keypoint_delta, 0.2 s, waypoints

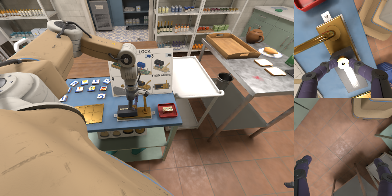R 568 531 6, 0 100 0, -74 0 67, 126, tips 0 -74 146, 0 74 147. L -72 535 420, 1 100 0, -30 0 -96, 19, tips 0 19 145, 0 -17 146. Base. Head 42 48. Camera 1478, 0 74 67, 100 0 0

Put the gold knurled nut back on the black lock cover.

R500500500500500500500499500 L500501500492500525509499475t500489496i500517494 B500500499 E499500
